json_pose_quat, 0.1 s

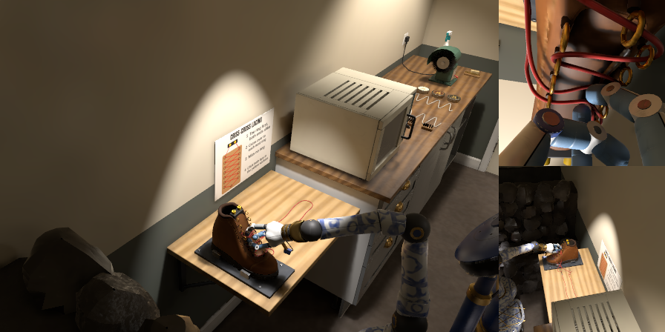R 656 42 949, 87 4 -49, 12 95 30, 20, tips 0 28 100, 11 6 146, -12 7 147. Base. Camera 121 1125 2038, 38 -75 -54, -87 -48 5
{"arm": {"position": [0.656, 0.042, 0.949], "rotation": [0.496, 0.128, 0.853, 0.099], "gripper": 0.020, "thumb": [0.000, 0.028, 0.100], "index": [0.011, 0.006, 0.146], "middle": [-0.012, 0.007, 0.147]}, "base": [0.000, 0.000, 0.000]}

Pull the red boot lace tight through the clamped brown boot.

{"arm": {"thumb": [0.000, 0.027, 0.099], "index": [0.010, 0.005, 0.147], "middle": [-0.009, 0.005, 0.147]}}
